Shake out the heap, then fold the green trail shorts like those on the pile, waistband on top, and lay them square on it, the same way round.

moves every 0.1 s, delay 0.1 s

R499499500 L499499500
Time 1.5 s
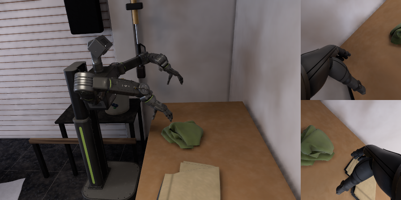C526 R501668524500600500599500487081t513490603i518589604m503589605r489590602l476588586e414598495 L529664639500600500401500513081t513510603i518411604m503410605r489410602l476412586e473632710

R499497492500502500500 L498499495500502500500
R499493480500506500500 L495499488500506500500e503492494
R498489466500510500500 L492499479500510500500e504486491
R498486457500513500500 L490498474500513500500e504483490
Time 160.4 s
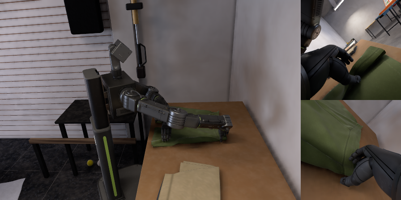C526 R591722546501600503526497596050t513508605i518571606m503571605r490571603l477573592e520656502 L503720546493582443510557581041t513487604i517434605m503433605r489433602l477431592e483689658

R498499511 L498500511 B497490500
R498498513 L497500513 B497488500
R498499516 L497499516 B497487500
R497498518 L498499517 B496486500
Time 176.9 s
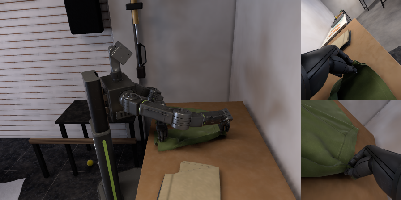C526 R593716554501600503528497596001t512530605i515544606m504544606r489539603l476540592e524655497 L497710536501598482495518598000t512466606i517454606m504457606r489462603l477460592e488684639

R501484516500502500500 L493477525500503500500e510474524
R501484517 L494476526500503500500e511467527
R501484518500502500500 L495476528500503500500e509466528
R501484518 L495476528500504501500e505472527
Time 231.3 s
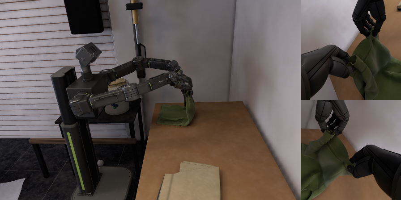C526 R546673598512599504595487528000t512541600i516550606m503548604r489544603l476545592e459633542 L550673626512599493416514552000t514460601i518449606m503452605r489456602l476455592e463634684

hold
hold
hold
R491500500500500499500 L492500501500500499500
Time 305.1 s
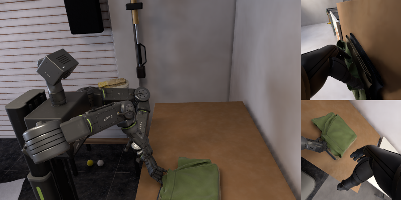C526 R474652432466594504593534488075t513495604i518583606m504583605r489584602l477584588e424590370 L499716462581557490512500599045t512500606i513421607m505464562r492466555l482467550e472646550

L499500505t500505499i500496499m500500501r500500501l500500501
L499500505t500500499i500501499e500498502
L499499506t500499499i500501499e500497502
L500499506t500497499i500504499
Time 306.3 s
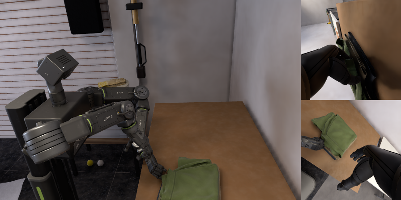C526 R474652432466594504593534488075t513495604i518583606m504583605r489584602l477584588e424590370 L499716467581557490512500599026t512487605i513433605m505464562r492466555l482467550e471645555

Lt500497499i500505499l500500499
Lt501486498i501514498m500500498r500500498l500500498
Lt500498500i500502500m500499500r499500500l501500500
Lt500502500i500497501r500500501l500500501
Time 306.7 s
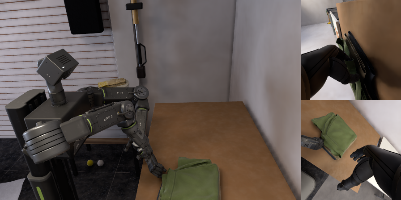C526 R474652432466594504593534488075t513495604i518583606m504583605r489584602l477584588e424590370 L499716468581557490512500599014t513480604i513442604m505464561r492466555l482467549e470646556

Li499493501m500500501r500500501l500500501
Lt500503500i500497500
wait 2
L499499502i500501500
L499499504t500499500
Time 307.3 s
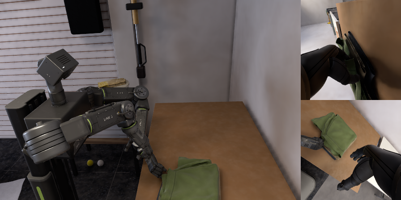C526 R474652432466594504593534488075t513495604i518583606m504583605r489584602l477584588e424590370 L499716468581557490512500599022t512485604i513436605m505463562r492466556l482467550e470646556

L499499506t500495500i500504500
L500500507t500499500i500501500
L500500507t500494499i500506499m500500499r500500499l500500499
L500500507t500501500i499500500m500500501r500501500l501500500
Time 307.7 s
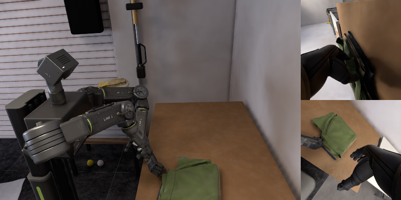C526 R474652432466594504593534488075t513495604i518583606m504583605r489584602l477584588e424590370 L499716470581557490512500599019t513482604i513438605m505463562r492466556l482467550e469645558

L500499507m500500501r500501500
L500499508t500502500i500499500r500500501
L501499508t500501500i500501500r500499500
L500499507i500502500
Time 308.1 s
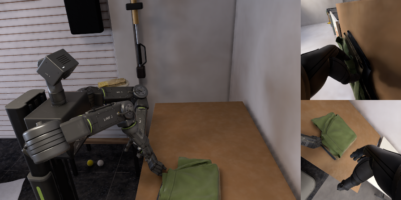C526 R474652432466594504593534488075t513495604i518583606m504583605r489584602l477584588e424590370 L500716472581557490512500599019t513482604i512437605m505464563r492467556l483467550e468645560

L500500506t501494499i501506499m500500499r500500499l500500499
L500500506t500499500i500502500r499500500l499500500
Lt501494499i501507499r500500499
Lt500502501i500499501r500500501
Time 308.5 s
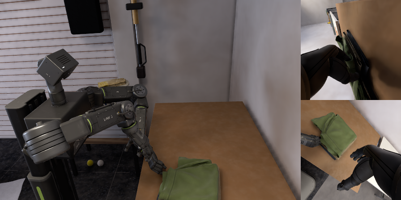C526 R474652432466594504593534488075t513495604i518583606m504583605r489584602l477584588e424590370 L500716474581557490512500599015t513480604i513440605m505464562r492466555l482467550e467645562

Ll501500500
L499499500
Lt500502500
Lt500502500i500499500
L498498500t500508500i500493499
L497497501t500502500i500499499r500500499
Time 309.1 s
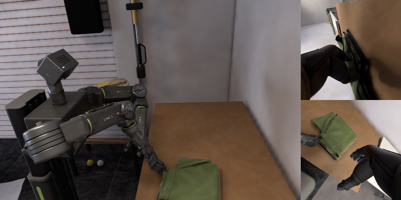C526 R474652432466594504593534488075t513495604i518583606m504583605r489584602l477584588e424590370 L500716475581557490512500599018t513482604i513439606m505464562r492466556l482467550e467645563

L493497502t500506500i500495500
L490496503t500502500i500498500
L486496504t500508500i500492500
L484495505t500502500i500498500
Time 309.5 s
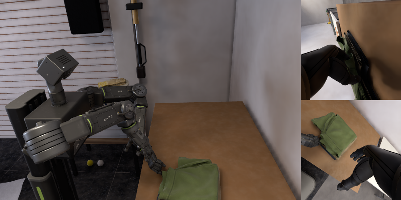C526 R474652432466594504593534488075t513495604i518583606m504583605r489584602l477584588e424590370 L498715475581557490512500599027t513488605i513433605m505464562r492466555l482467550e467645563

L483495505t500506500i500494500
L484493505t500502500i500498500
L485492504t500508500i500493500
L486491505t500503500i500498500e495501508
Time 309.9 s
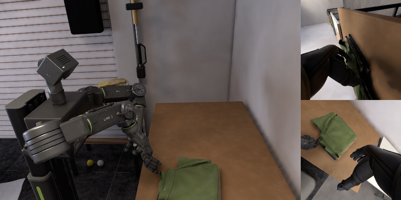C526 R474652432466594504593534488075t513495604i518583606m504583605r489584602l477584588e424590370 L493713476581557490512500599035t513493605i513427605m505464562r492466555l482467550e465645566

L486490505t500507500i500494500e494502509
L487490505t500510500i500490500e495499510
L491492503
hold
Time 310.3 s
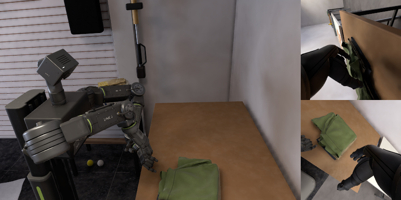C526 R474652432466594504593534488075t513495604i518583606m504583605r489584602l477584588e424590370 L488710478581557490512500599048t512502605i513419605m505464562r492466555l482467550e463645569

hold
hold
L503494498500500501500t500498500i500503500
L507489496500500502500t500494502i500508502
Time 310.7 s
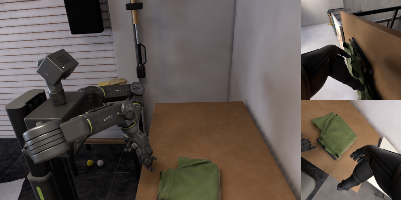C526 R474652432466594504593534488075t513495604i518583606m504583605r489584602l477584588e424590370 L487709478581557490512500599055t512506604i513415605m505464562r492466555l482467550e463644569

L512484494501500504500t500498500i500503500
L515484493501500504500t500497500i500505500
L518486492501500505500t500498499i500502499
L520489491501500505500t500495500i500504500
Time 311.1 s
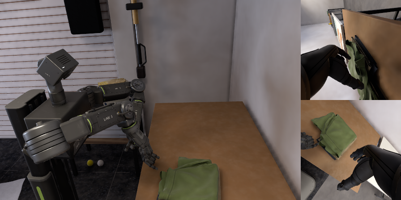C526 R474652432466594504593534488075t513495604i518583606m504583605r489584602l477584588e424590370 L492705476579561490512500599047t513502605i513422606m505464562r492466555l482467550e465640568

L523494491501500506500t500492500i500505500
L525497490501500507500t500494500i500505500
L525500491501500507500t500491500i500504500e509484483
L522502492501500507500t500498500i500505500e508487483
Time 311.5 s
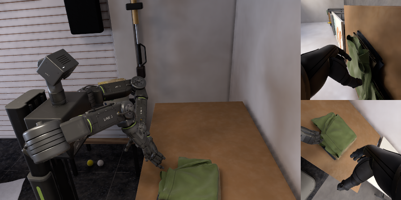C526 R474652432466594504593534488075t513495604i518583606m504583605r489584602l477584588e424590370 L500703473574567491512500599036t513494605i513427605m505464562r492466555l482467550e467634565

L516507495t500498500i500505500
L511513498t500499500i500505500
L505518500t500498500
L502519500t500497500i500501500
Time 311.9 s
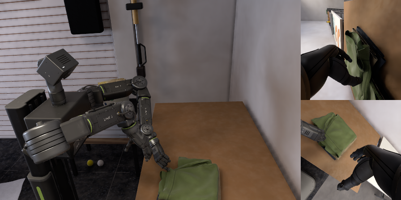C526 R474652432466594504593534488075t513495604i518583606m504583605r489584602l477584588e424590370 L506706472570570491512500599030t513491605i513433605m505464562r492466555l482467550e470632560

L500514500t500499500i500503500
Lt501490499i501512499m500500499r500500499l500500499
Lt500498500i500503500m500500501r500500501l499500500
Li500496500m500500501r500500501l500500501
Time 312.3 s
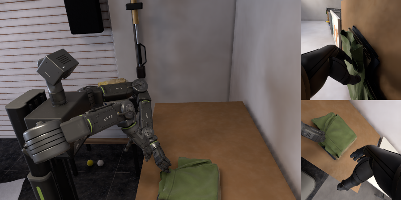C526 R474652432466594504593534488075t513495604i518583606m504583605r489584602l477584588e424590370 L506711472570570491512500599021t513485605i513440605m505464562r492466555l482467549e470637560

Lt499503500i499493500l500500501
hold
Lt500501500
hold
Lt500497500i500503500
Lt500495500i500504500m500500499r500500499l500500499
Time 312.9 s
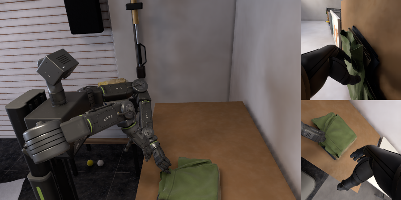C526 R474652432466594504593534488075t513495604i518583606m504583605r489584602l477584588e424590370 L506711472570570491512500599026t513488605i512434605m505464563r492466556l482467550e470637560

L500500500t501490499i501508499m500500498r500500498l500500498
Lt500498500i500502500m500499500r500500499l501500500
Lt500499500i500501500m500500501
Lt500499500i500501500m500500501l500500501
Lt500493499i500507499m500500499r500500499l500500499
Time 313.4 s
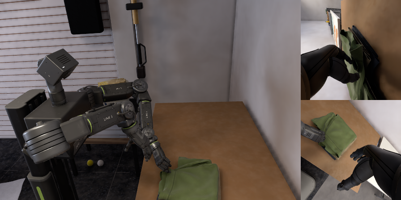C526 R474652432466594504593534488075t513495604i518583606m504583605r489584602l477584588e424590370 L506711472570570491512500599018t513482605i513439605m505463562r492466555l482467550e470637560

Lt500499500i500501500m499500500r500500501l500499500
Lt500495499i500504500m500500499r500499500l500500499
L499500501t500500501i500500501m500500501r500500501l500500501
Lt500499500i500501500
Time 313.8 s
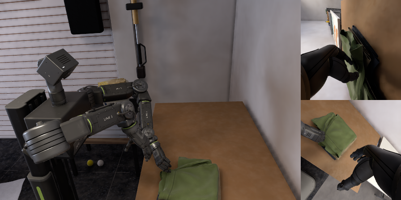C526 R474652432466594504593534488075t513495604i518583606m504583605r489584602l477584588e424590370 L506711472570570491512500599011t513477604i513443605m505464561r492466555l482467549e470637560

Lt500494499i501506499m500500499r500500499l500500499
Lt499500500i500501500m500500501r499500500l501500500
Lt500498500i500503500m500500501r500500501
Li499500500m500500501r500500501l500500501
L500500500t500494498i500506498m500500498r500500498l500500499
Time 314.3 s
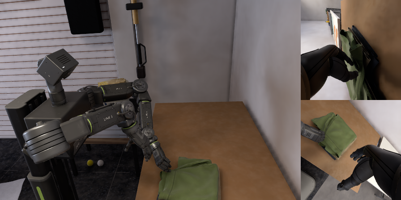C526 R474652432466594504593534488075t513495604i518583606m504583605r489584602l477584588e424590370 L506711472570570491512500599008t513475604i513445605m505464562r492466556l482467550e470637560

Lt500501500i499500500m500499500r500500499l499500500
Lt500498500i500502500l500500499
Lt501495499i501505499m500500498r500499499l500500499
Lt501490497i502510497r500500497l501499498
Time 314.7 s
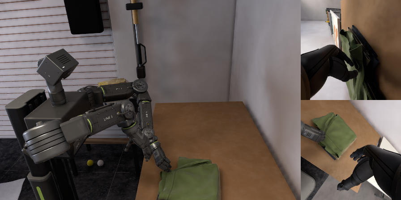C526 R474652432466594504593534488075t513495604i518583606m504583605r489584602l477584588e424590370 L507711472570570491512500599004t513472604i513448605m505463562r492466555l482467549e470637560

Lt500503501i500498501m500500501r500500501l501500501
Lt499503502i499498502
Lt499503501i499496501m500500502
Lt500494498i500506498m500500499r500500499l500500499
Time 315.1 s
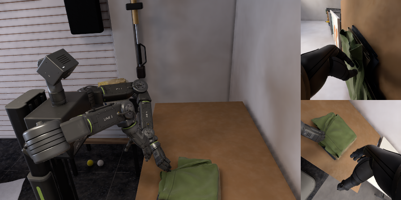C526 R474652432466594504593534488075t513495604i518583606m504583605r489584602l477584588e424590370 L507711472570570491512500599002t513471604i513450605m505463562r492466555l482467550e470637560

Lt500499500i499500500m500500501r500500501l500500501
Lt500497500i500503500m500500499r500500499l500500499
Lt501494498i501506498m500500497r500500498l500500498
Lt500502501i500499501m500500501r500500501l500500501
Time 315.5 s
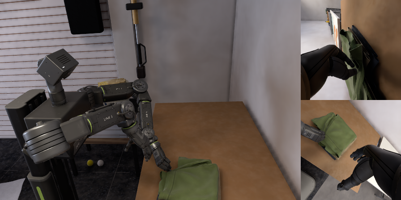C526 R474652432466594504593534488075t513495604i518583606m504583605r489584602l477584588e424590370 L507711472570570491512500599000t513467603i514453604m505463562r492466555l482467549e470637560

Lm500500502l500500501
Lt500500502i500500502m500500502r500500502
L499500501t500497501i500504501
Lt500495500i501506499
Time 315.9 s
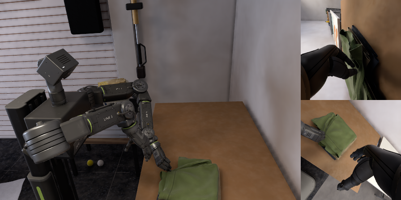C526 R474652432466594504593534488075t513495604i518583606m504583605r489584602l477584588e424590370 L507711472570570491512500599000t513468605i514452606m505463562r492466556l482467550e470637560

Lt500494500i501507499
Lt500494500i501506499
Lt500493499
Li501506498
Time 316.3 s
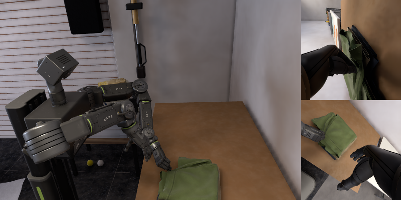C526 R474652432466594504593534488075t513495604i518583606m504583605r489584602l477584588e424590370 L507711472570570491512500599000t512465606i514456606m505463562r492466556l482467550e469638560

Lt501489497i501506498r500500499
Lt501484495i501510496m500500498r500500498l500500498
Lt502481493i502513494m500500497r500500497l501500498
Ll501500498
Li503514494m500500497r500500498l501500498
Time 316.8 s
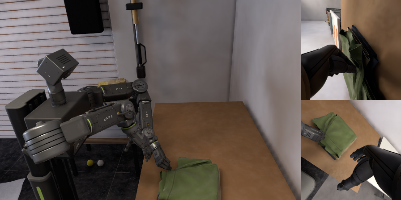C526 R474652432466594504593534488075t513495604i518583606m504583605r489584602l477584588e424590370 L506711472570570491512500599000t511465606i515459605m505463560r492466553l482467548e469638560

Lm500500497r500500498
Lr500500498l500500498
Lt504482494m500500497r500500498l500500498
Lr500500498
Lm500500498r500500498l500499498
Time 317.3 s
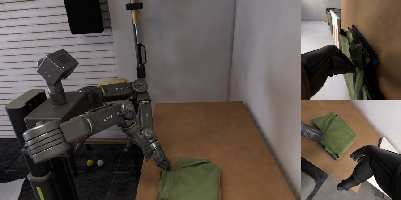C526 R474652432466594504593534488075t513495604i518583606m504583605r489584602l477584588e424590370 L506711472570570491512500599000t510464605i514458605m505463557r492467551l482467546e469638560

Lm500500498r500499498
Li503514494m500500498
Lm500500498l500499499
Lm500500498r499499499
hold
hold
Lr500499499
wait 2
Lr500499500
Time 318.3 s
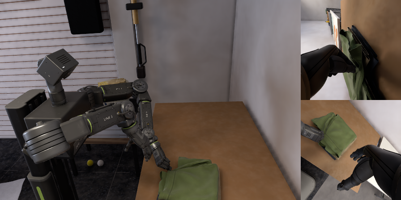C526 R474652432466594504593534488075t513495604i518583606m504583605r489584602l477584588e424590370 L506711472570570491512500599000t510463605i514457605m505462553r492464547l482465543e469638560

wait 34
L499496502497500503500t504484494i503514494
L499493504494500505500t503489497i501509497m500500502r500501502l500500501
L499490505492500507500t503501499i500499499m500501505r500501503l501501505
L499490506490501508500t502501499m500501508r500501504l500501504
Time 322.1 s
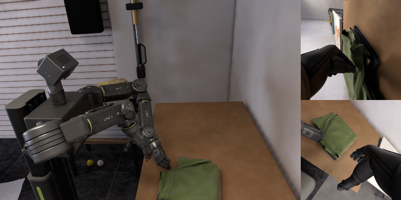C526 R474652432466594504593534488075t513495604i518583606m504583605r489584602l477584588e424590370 L506710473568572488512505599000t511464605i514456606m505462554r492464548l482465544e469638561

L499492505489501509500t502506499i500495500r500501503
L499495504488502510500t501499499i500498500m500501504l500500501
L500498503487502510500t501504499i499493500r500500502l500500501
L499499503486502510500t500499500i499497500m500500501r500500502l500500501
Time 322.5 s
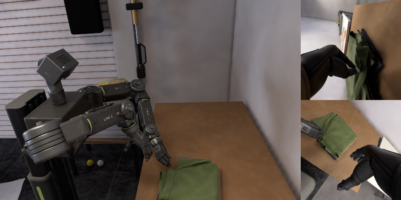C526 R474652432466594504593534488075t513495604i518583606m504583605r489584602l477584588e424590370 L506708474560577478512519597000t512468605i514457605m505463562r492466552l482466547e465640567

L499500503486502510500t500505500i499492500l500500501
L499500503486503510500t500501500i499497500r500500502l500500501
L500501503486503510500t500507500i499493500
L500502502487503510500t501502500i500498500
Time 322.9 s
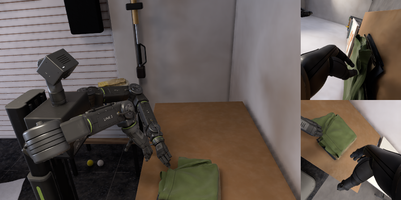C526 R474652432466594504593534488075t513495604i518583606m504583605r489584602l477584588e424590370 L505708474550578463512536592002t512471605i513450606m505463563r492466554l481466549e460648572

L500503501488503509500t500506500i499494500r500501501l501500501
L500504500488503508500t500501500i500498500
L500506499489503507500t500506500i500493500
L500506499491503506500t500511500i500489500l500501500
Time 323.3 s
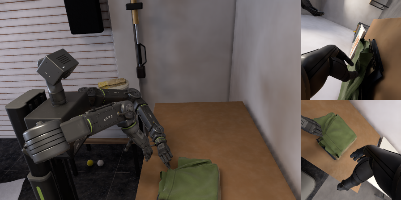C526 R474652432466594504593534488075t513495604i518583606m504583605r489584602l477584588e424590370 L506709474541576450511551585009t512476605i513446606m505463563r492466556l482466550e456656573

L500504499494502504500t500513500i500487500
Ll500501500
hold
hold
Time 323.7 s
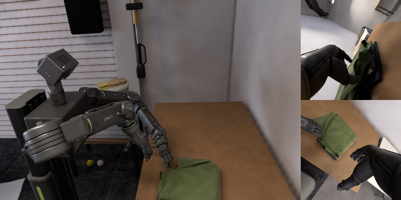C526 R474652432466594504593534488075t513495604i518583606m504583605r489584602l477584588e424590370 L506711474536574443510557581028t512488605i513433606m505463563r492466556l482467550e455661572

hold
L498500495t500499500i500502500
L497500489t500497500
L496500487t500495500i500503500
L497500488t501491499i501507499m500500498r500500498l500499499
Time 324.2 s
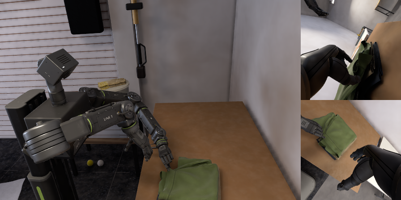C526 R474652432466594504593534488075t513495604i518583606m504583605r489584602l477584588e424590370 L505711471536574443510557581026t512487605i513434606m505463563r492466556l482467550e455661571

Lt500498500i500502500m500500499r500499500l500500501
Lt500502500m500500501l500500501
L499500499m500500501r500500501
Lt500501500i500501500
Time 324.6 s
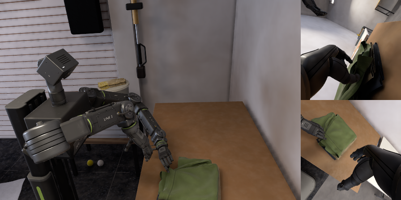C526 R474652432466594504593534488075t513495604i518583606m504583605r489584602l477584588e424590370 L505711469536574443510557581022t513484604i513436605m505463562r492466555l482467550e456662570

Lt500494499i500506499m500500499r500500499l500500499
Lt500497500i500503500m500501500r499500500l501500500
L499500501t500499500m500501500r499500500
Lt500496499i500505499m500500499r500500499l500500499
L499500502t500499500i500502500m500499500r501500500l500500499
